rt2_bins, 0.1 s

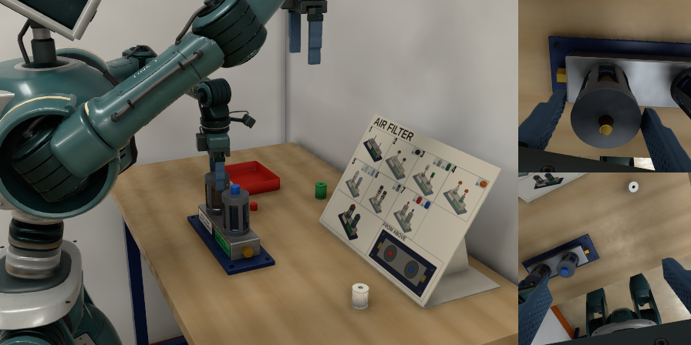R 479 -27 477, 0 0 -100, 0 -100 0, 110. L 351 246 137, -1 0 -100, 0 -100 0, 74. Base. Camera 156 -1096 674, 20 91 -36, 98 -22 -1

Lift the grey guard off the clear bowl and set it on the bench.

0 128 128 128 128 128 128 0 128 128 127 128 128 127 173 128 128 128
